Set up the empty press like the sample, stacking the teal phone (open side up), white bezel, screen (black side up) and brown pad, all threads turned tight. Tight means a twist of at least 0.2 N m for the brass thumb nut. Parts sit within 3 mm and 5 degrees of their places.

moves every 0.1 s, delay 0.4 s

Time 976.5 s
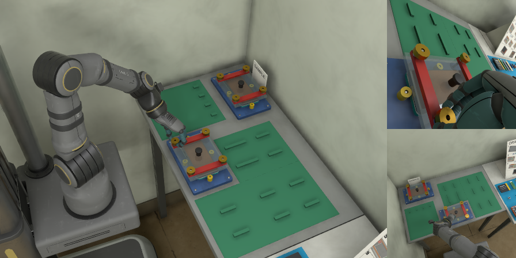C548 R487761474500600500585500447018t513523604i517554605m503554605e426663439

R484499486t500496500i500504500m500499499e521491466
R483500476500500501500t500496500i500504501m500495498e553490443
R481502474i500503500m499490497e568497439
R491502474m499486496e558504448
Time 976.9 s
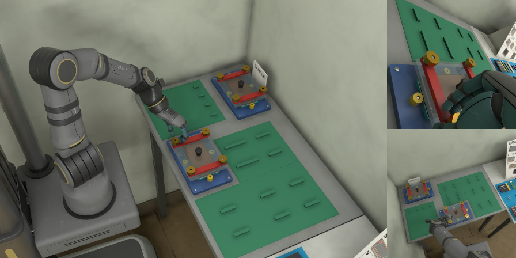C548 R487761480500600500585500447021t513523604i517554605m503560606e421665447

R513501475i497489499
R528501483i499490499m500499500
R527500501i500498500m500503501e501500511
R521499518i501501500e506501522
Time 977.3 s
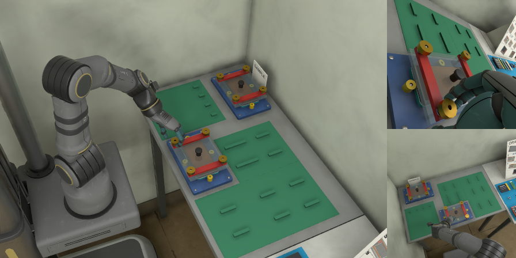C548 R483760474500600500585500448036t513518604i519569606m504564606e435662431

R519498527i501503500m500503501e522506517
R510499528m500501501
R490500528t512510500
R474501517
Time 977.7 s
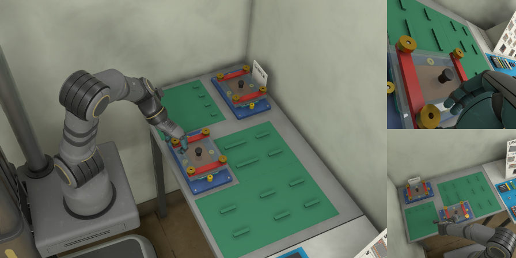C548 R488761468499600500585501447029t512517604i517558605m503558604e443664424

R473499498t501502500
R480499481t498500500e466489493
R479502472e477493483
R489502471m499489498e498500474
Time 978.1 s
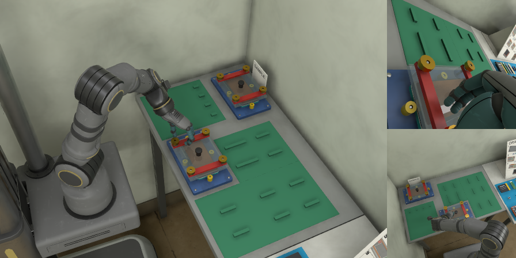C548 R491761478499600500585500447032t513516604i518561605m503561605e450666430

R511501471i498491500m499491498
R527500482i499490499m500498499
R527501500i500497500m500501500e499499512
R521499518e502499524
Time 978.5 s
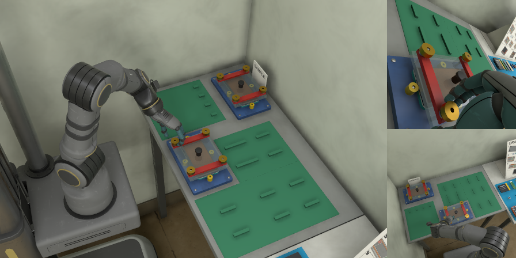C548 R483761475500600500585500448037t513518604i519569606m504567606e443663429

R520498526i500501500e517505520
R510498528t508503501i500501500e525509513
R490500528t512510501e521508512
R474500517t506508500e503501509
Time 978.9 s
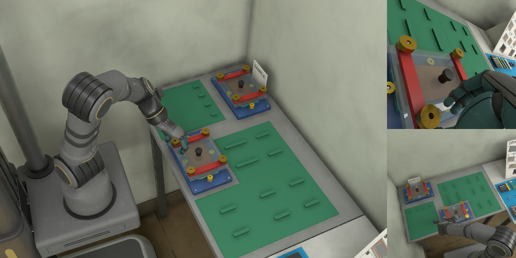C548 R488761469499600500585501447030t511517604i518560605m503560605e445664424

R473499498t501502499e479493502
R479499481e466489494
R479502472t498499500e475492484
R490502471m499489498e495499476
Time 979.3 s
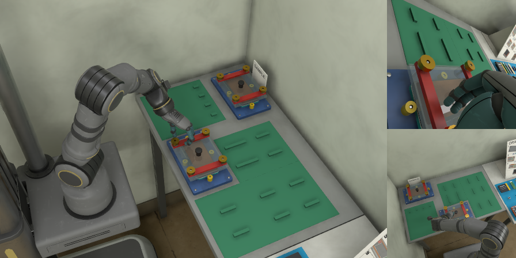C548 R491761478499600500585500447032t512516605i518561605m503561605e451666430

R511501471i498491499m499491498
R527500482i499490499m500498500
R527501501i500497500e499499511
R521499518m500502501e503500524
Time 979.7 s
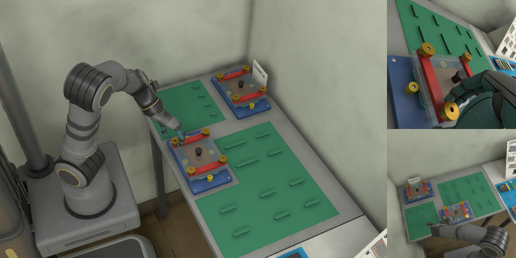C548 R483761475500600500585500448038t514518604i519569606m504567606e443663428

R520498526i500501500e518505519
R510499528t508503500i500501500m500501500e525509513
R490500528t511510500e521508512
R473500517t506508499e503501509
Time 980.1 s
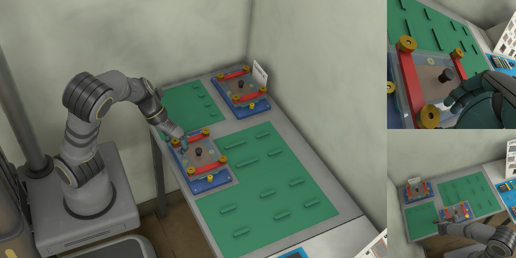C548 R488761469499600500585501447030t512517605i518560605m504560605e445664423

R473499498t501502500e480493502
R480500481t499500500e466489494
R480502472e472491485
R487501476m498489498e485495485
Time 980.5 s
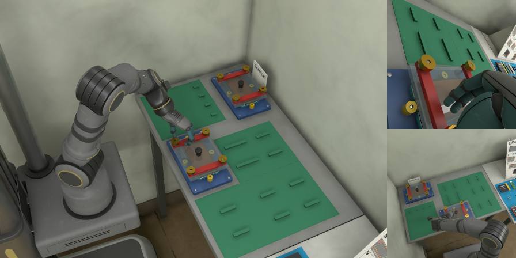C548 R491761478499600500585500447033t512516604i518561605m504561605e451666430

R503501485i498491499m499490498e491498494
R516501497i498489499m500497499e493499507
R518501505i499492499m500501500e495500514
R512499508i500498500e498500513
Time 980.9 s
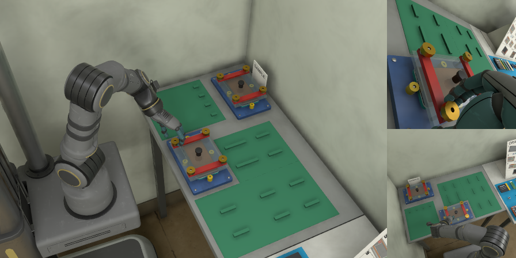C548 R483761475500600500585500448038t513518604i520569606m504568606e443664429

Ri500501500e499500508
R502499502
Ri500502500
hold
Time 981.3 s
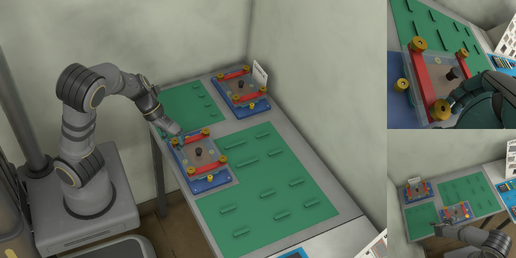C548 R485762473500600500585500447029t513518604i517559605m503560605e441663429

hold
R506500507
R509500515
R502501520
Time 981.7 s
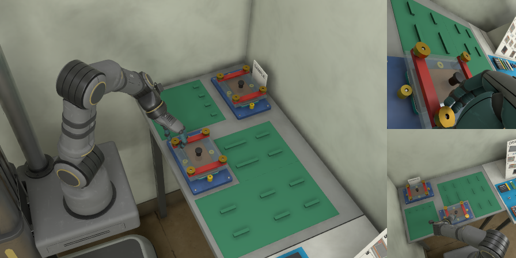C548 R487761474500600500585500447030t513518604i517561605m503561605e440663431

R492500517
R485499502
R485499486m500499500e469491497
R484500476e458489494
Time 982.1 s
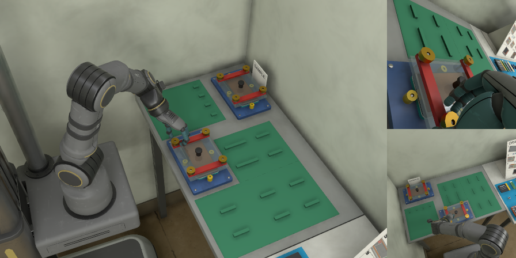C548 R488761477499600500585500447031t513518604i517561605m503561605e446664430

R481502474m499490498e476494486
R493502474i499496500m499487498e500499478
R515501473i498489500
R529500484i499490499m499500500e510502489
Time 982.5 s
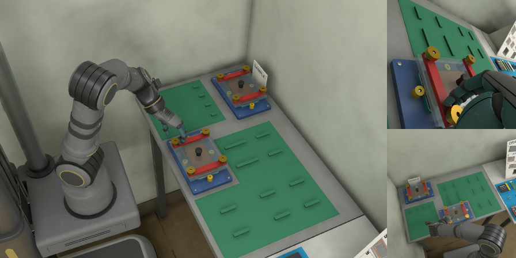C548 R484761478500600500585500448036t513518604i518562605m505570606e446664431

R527500502i500497500e507502508
R520499520i500501500m500503501e514504517
R519499526
R508499528t509504501
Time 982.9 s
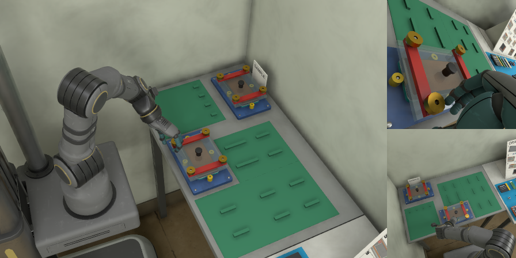C548 R485761469500600500585500447029t513518604i517561606m504558605e442663424

R488500527t512510501
R473500515t505507500
R474500496t501502500e479492501
R480500480t498500500e469489492
